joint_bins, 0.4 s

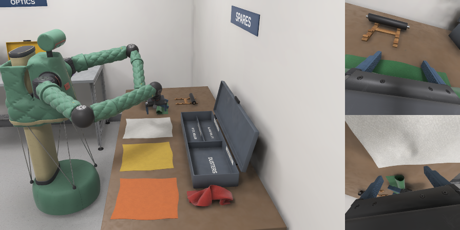R joints 87 55 -85 102 106 -74 -55, 789 -239 869, 0 42 -91, -98 -16 -7, 110. L joints 101 24 -119 110 20 -76 -67, 861 -6 822, 92 2 -40, 2 -100 0, 109. Torso joints 507. Base. Camera 849 -2092 1686, 2 91 -42, 100 -3 -2

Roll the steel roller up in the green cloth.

128 128 128 128 128 128 128 255 131 130 128 139 117 116 133 252 128 128 128 128
